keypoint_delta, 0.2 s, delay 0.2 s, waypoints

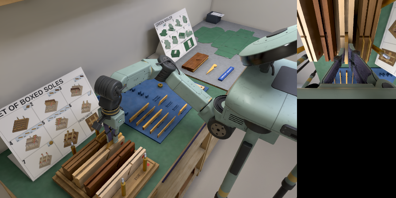R -116 693 591, 0 100 0, -81 0 59, 8. Base. Camera 831, 2 64 77, 100 -3 0

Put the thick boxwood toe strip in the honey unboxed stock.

R501503500492500505505500495 B499500500
